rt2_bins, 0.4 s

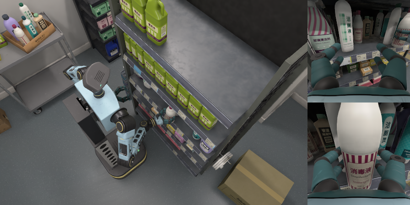R 428 -244 102, 98 -21 -1, -21 -98 -1, 62, tips 19 -37 131, 19 41 131, -19 42 131, -19 -38 131. L 273 123 106, 94 -33 0, -33 -94 0, 80, tips 19 48 131, 19 -48 131, -19 -48 131, -19 48 131. Base. Camera -97 -771 1655, 28 39 -88, 78 -62 -3

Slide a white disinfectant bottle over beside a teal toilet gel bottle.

0 146 61 128 127 127 109 146 128 128 128 128 128 128 128 128 128 128 128 128 128 128 128 128 128 128 72 128 128 128 128 128 128 128 128 128 128 128 128 128 128 128
